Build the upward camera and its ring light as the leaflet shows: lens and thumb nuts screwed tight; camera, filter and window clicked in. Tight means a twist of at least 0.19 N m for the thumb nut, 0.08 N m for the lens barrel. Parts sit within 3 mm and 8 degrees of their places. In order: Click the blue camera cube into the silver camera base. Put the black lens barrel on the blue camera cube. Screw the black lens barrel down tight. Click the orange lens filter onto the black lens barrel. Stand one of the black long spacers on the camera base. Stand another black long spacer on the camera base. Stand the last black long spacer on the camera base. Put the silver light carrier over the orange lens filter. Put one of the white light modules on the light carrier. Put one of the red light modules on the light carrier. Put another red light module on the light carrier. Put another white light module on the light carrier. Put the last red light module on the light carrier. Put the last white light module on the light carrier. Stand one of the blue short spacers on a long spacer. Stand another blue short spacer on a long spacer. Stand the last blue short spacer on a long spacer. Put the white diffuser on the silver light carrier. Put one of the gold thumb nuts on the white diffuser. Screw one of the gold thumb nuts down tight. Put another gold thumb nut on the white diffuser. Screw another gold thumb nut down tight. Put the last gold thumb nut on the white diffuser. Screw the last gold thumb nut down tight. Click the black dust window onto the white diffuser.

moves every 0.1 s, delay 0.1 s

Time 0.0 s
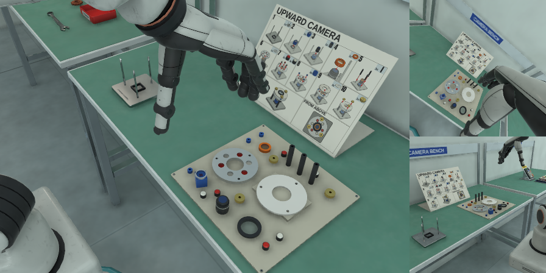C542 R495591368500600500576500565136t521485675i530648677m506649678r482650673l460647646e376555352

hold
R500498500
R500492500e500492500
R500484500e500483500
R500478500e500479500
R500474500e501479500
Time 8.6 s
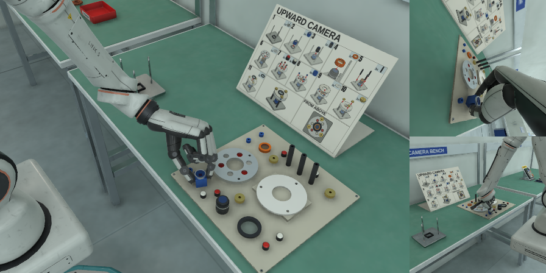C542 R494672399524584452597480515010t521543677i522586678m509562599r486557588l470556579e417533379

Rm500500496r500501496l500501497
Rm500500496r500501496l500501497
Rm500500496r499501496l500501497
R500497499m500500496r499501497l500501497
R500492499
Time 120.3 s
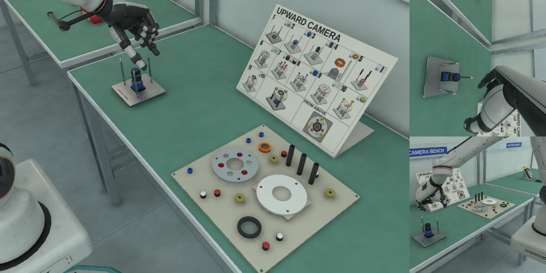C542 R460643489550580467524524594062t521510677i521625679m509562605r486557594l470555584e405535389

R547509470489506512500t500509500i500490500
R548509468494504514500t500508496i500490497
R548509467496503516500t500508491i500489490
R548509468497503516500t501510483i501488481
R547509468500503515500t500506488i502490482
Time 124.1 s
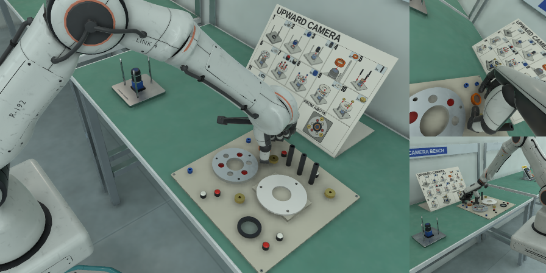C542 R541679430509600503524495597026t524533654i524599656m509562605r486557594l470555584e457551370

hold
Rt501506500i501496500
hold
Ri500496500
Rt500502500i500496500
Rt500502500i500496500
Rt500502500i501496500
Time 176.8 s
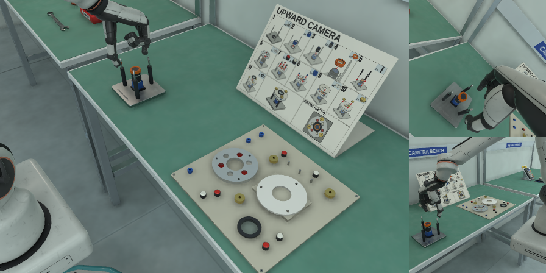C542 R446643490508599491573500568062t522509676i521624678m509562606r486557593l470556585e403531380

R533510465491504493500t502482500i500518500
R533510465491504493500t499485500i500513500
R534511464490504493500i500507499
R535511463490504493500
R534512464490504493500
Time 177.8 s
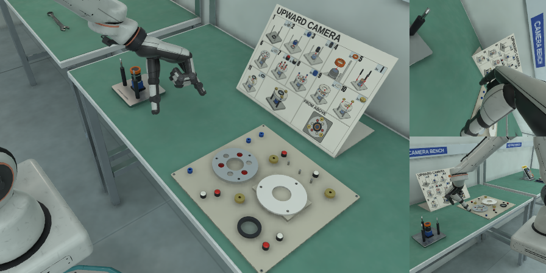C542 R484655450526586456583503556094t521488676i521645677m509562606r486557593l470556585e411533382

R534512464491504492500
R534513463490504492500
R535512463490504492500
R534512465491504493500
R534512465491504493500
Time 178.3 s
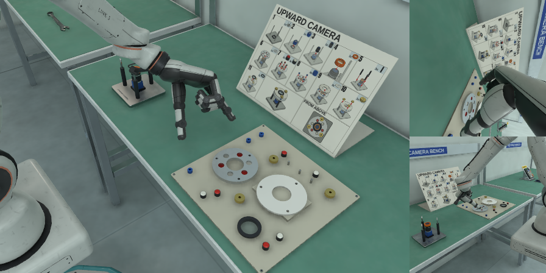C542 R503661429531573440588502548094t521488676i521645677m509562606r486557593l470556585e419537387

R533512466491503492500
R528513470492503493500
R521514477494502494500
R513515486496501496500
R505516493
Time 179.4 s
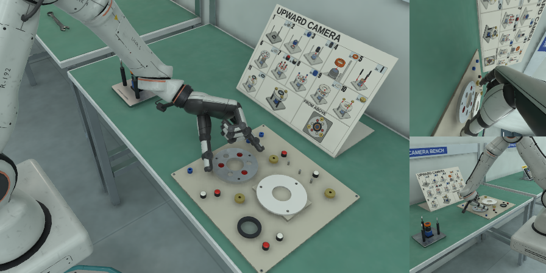C542 R517671415535562429590499543094t521488676i521645677m509562606r486557593l470556585e430545394

hold
R499500499
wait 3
R499506499
R499512498
R499512498
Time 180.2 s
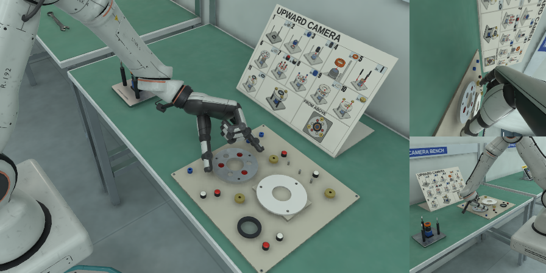C542 R517673415535562429590499543094t521488676i521645677m509562606r486557593l470556585e431546396

R500508499
hold
hold
R499499499
hold
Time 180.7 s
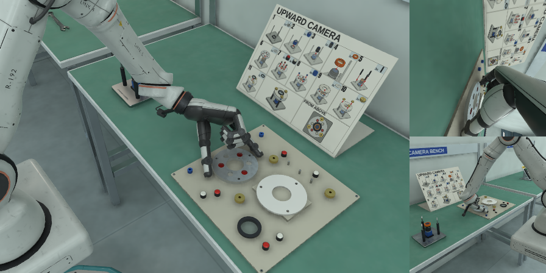C542 R517676415535562429590499543094t521488676i521645677m509562606r486557593l470556585e432548397

R500500499t500503500i500494501
Rt500505500i500492501
Rt501505500i500493500
Rt501506500i500498500
Rt501506500i500501500
Rt501507500
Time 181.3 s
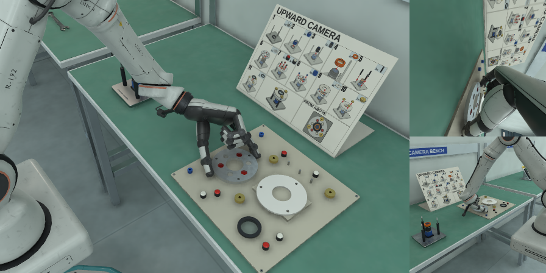C542 R517676415535562429590499543084t520495676i521638678m509562606r486557593l470556585e432548397

Rt501506501i500494501m500500499l500500499
Rt501512502i500485502m500500496r499501497l500500497
Rt502519502i501478502m500499495r500500496l501501496
Rt502521502i501479502m500500495r500500496l501501496
Ri501479502m500500495r500500496l501501496
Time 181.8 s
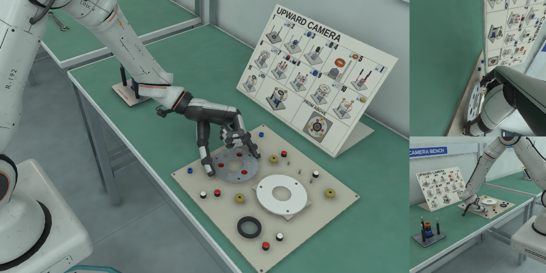C542 R517676415535562429590499543080t520497676i521636678m509561600r486557590l470557581e432548397

Rt502522502m500500496r500500496l501501497
Rm500500496r500501496l500501497
Rm500500496r500501496l500501497
Rt502521502m500500496r500501496l500501497
R499498499m500500496r499501496l500501497
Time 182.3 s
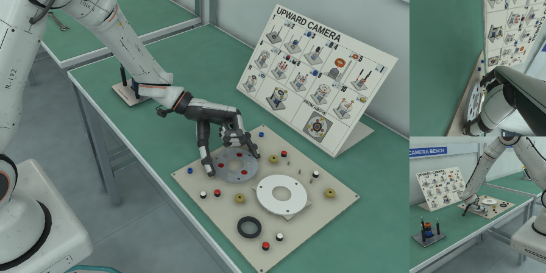C542 R517676415535562429590499543080t520497676i521636678m509562593r486558583l470558575e432548397

R499494499
R500487499m500502498r499502498l500501498
R500475500
R497467502
R489470511t498521502m500501499r500502499
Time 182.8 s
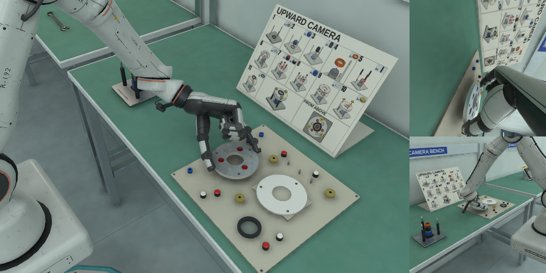C542 R516667415535562430590499544081t522497677i522636678m509563590r486560580l469560572e428543392

R482477521
R474483530
R467487536
R464488541
R464489541
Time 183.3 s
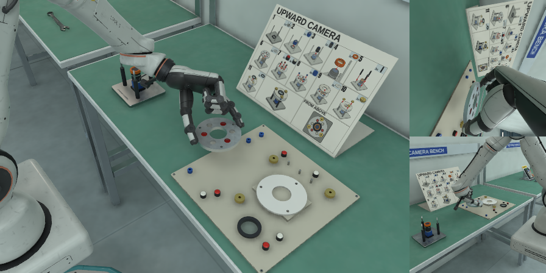C542 R502658432535562430590498544082t521497677i522636678m509564589r486561579l469560572e419542395

R465489540
R464488540
R464488540
R464488541
R465488540
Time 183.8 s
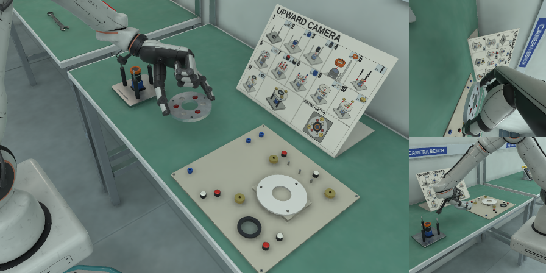C542 R483652455535561429590498544082t521497677i522636678m509564589r486561579l469560572e411546404

R464488540
R465488539
R465488539
R465488540
R465489539
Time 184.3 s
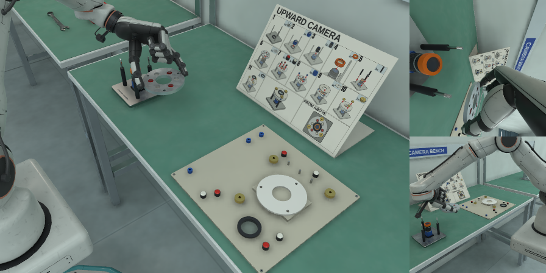C542 R463646478535562429590499543082t521497677i522636678m509564589r486561579l469560572e403555415

R466489539
R465488539
R467489536
R471491532
R477498526
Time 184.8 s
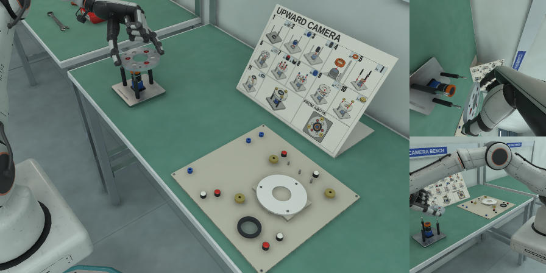C542 R445640499535562429590499543082t521497677i522636678m509564589r486561579l469560572e396571427

R483507519
R492514509
R498515502
R501509498
R501502498
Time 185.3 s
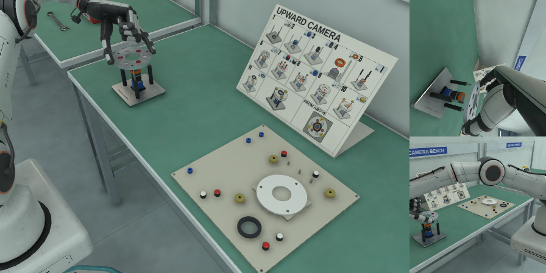C542 R440646505535561429590499543082t521497677i522636678m509564589r486561579l469560572e393581432

hold
Rt498521501i501478502
hold
hold
R500498498
R500497498
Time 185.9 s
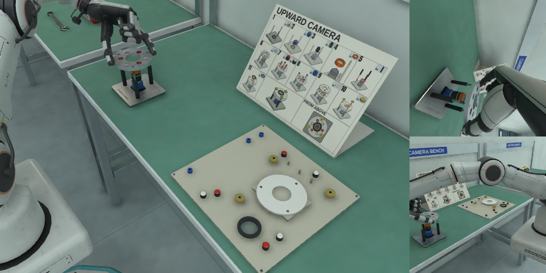C542 R440646505535562429590499543082t520497677i522636678m509564589r486561579l469560572e393581432

hold
R500498498
hold
hold
R501501499499502499500
R501505500
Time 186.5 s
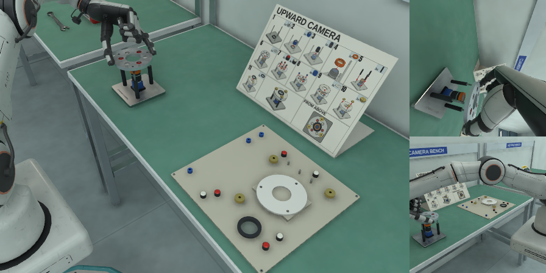C542 R440646505535561429590499543082t520497677i522636678m509564589r486561579l469560572e394582432

R501507499499501500500
R501504498
Rt500521502
hold
hold
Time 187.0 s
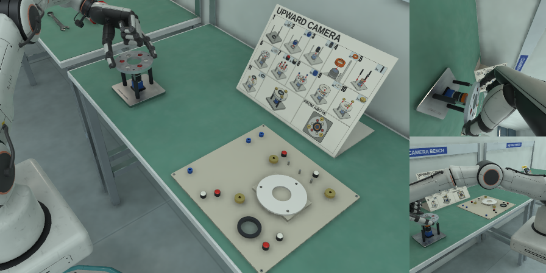C542 R441649505534560428591499542082t520497677i522636678m509564589r486561579l469560572e394585433

R499504498
R500510498
R500513499
R500512499
R500509498
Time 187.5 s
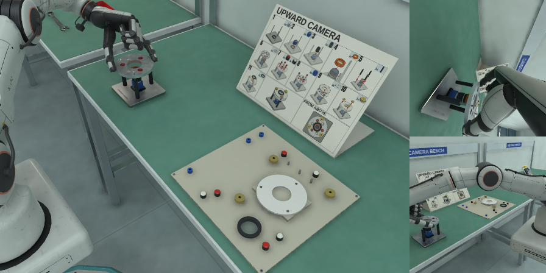C542 R441654505534560428591499541082t520497677i522635678m509564589r486561579l469560572e394588434

R500506498t501521501
hold
hold
hold
R500499498t501516502i500484502
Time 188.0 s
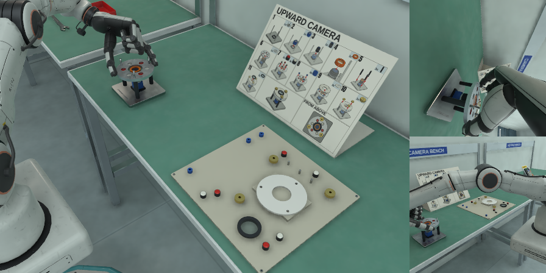C542 R441657505534560428591499542082t521497676i522636678m509564589r486561579l469560572e394588434

R500499498500501499500t500505501i500495501
Rt500499500i500501500
R500498498500500500500t500499500i500501500
R500494498t500499500i500502500
R500488498t500498500i500502500
R500481499t500495500i500505500m500499502r500499502l500499502
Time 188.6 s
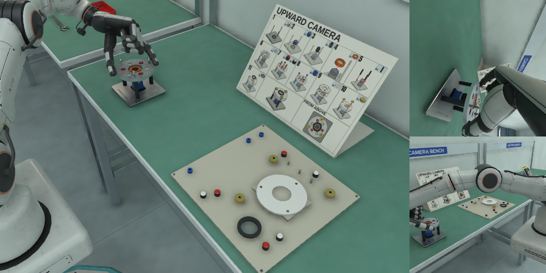C542 R441655505534560427591499541086t520494676i523639678m509564589r486561579l469560572e394587434

R500477499t500495500i499505500m500499508l500500504
R499479498t501497500m500499508r500497508l500498505
R500484498m500500509r500498505l501497508
R500491498m500499508r500496506
Rm500499506r500498505l501500502
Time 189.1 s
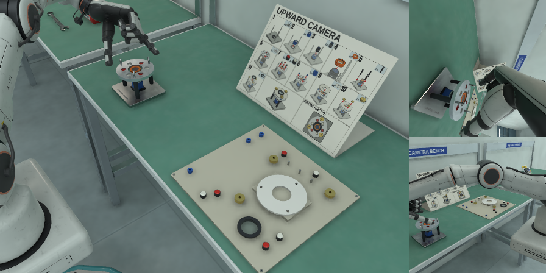C542 R441646505534560428591499541092t521489676i522642678m509563600r486558587l469556580e394584433

Rm500499504l501500502
Rr500500503
R500498498t500504500i500499500m500500501r500501503l501499503
R502494493501501500500t500509500i500493500
R505490487502502500500t500513500i500491499
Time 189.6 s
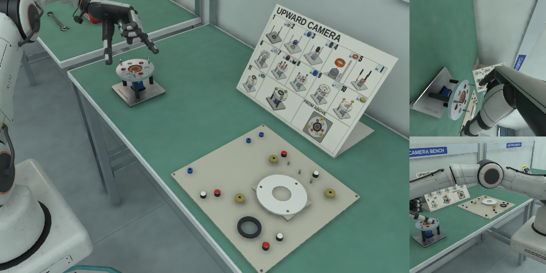C542 R441645504534560427591499541087t521492677i522639679m509561606r486556593l470556584e394583433

R511493479504506501500t500512500i500493499
R515500471507510502500t500512500i500492499
R521504461509512502500t500512500i500488500
R523505455510513502500t500511500i500488500
R524506452511514502500t500510499i499488498
